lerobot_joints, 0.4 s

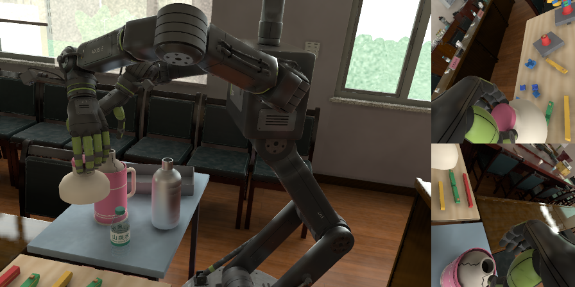R joints 72 27 -73 112 48 -82 54, 474 -10 275, 0 0 -100, 90 43 0, 50, tips 15 14 124, 21 80 125, 4 79 126, -13 80 122, -27 82 110. L joints 117 29 -127 86 99 -103 152, 499 279 323, 0 0 -100, 27 -96 0, 39, tips 15 -18 124, 22 -72 126, 4 -73 126, -12 -66 122, -27 -68 109. Torso joints 409. Base. Camera 361 1035 670, -19 -91 -36, -98 17 8
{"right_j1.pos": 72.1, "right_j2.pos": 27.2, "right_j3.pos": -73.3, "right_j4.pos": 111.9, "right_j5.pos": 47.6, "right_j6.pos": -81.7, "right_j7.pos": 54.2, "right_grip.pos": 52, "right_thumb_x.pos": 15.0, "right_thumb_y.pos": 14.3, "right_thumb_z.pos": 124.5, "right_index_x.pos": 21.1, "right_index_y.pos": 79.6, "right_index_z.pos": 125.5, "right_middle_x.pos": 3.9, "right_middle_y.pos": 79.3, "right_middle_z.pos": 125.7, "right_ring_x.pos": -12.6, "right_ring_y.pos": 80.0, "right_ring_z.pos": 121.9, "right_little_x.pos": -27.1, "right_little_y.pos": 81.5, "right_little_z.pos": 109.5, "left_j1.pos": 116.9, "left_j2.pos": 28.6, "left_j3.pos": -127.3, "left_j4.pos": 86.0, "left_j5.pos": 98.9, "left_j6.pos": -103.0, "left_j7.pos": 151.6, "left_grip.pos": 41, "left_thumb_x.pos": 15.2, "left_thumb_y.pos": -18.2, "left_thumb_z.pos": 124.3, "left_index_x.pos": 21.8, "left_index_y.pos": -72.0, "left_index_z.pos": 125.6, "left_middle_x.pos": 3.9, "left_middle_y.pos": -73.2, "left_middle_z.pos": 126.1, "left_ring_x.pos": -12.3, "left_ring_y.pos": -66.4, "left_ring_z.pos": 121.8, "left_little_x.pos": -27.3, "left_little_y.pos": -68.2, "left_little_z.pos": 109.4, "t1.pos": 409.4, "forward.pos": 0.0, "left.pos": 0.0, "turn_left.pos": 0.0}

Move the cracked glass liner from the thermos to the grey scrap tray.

{"right_j1.pos": 70.2, "right_j2.pos": 26.9, "right_j3.pos": -74.5, "right_j4.pos": 112.0, "right_j5.pos": 45.2, "right_j6.pos": -80.8, "right_j7.pos": 55.1, "right_grip.pos": 52, "right_thumb_x.pos": 15.1, "right_thumb_y.pos": 14.4, "right_thumb_z.pos": 124.5, "right_index_x.pos": 21.0, "right_index_y.pos": 79.6, "right_index_z.pos": 125.4, "right_middle_x.pos": 4.0, "right_middle_y.pos": 79.4, "right_middle_z.pos": 125.6, "right_ring_x.pos": -12.5, "right_ring_y.pos": 79.5, "right_ring_z.pos": 122.0, "right_little_x.pos": -27.0, "right_little_y.pos": 81.7, "right_little_z.pos": 109.5, "left_j1.pos": 116.9, "left_j2.pos": 28.6, "left_j3.pos": -127.3, "left_j4.pos": 85.9, "left_j5.pos": 98.9, "left_j6.pos": -103.0, "left_j7.pos": 151.6, "left_grip.pos": 25, "left_thumb_x.pos": 16.4, "left_thumb_y.pos": -32.1, "left_thumb_z.pos": 121.6, "left_index_x.pos": 20.6, "left_index_y.pos": -64.0, "left_index_z.pos": 123.5, "left_middle_x.pos": 4.6, "left_middle_y.pos": -67.0, "left_middle_z.pos": 123.9, "left_ring_x.pos": -12.3, "left_ring_y.pos": -66.3, "left_ring_z.pos": 121.8, "left_little_x.pos": -27.2, "left_little_y.pos": -68.0, "left_little_z.pos": 109.3, "t1.pos": 409.4, "forward.pos": 0.0, "left.pos": 0.0, "turn_left.pos": 0.0}
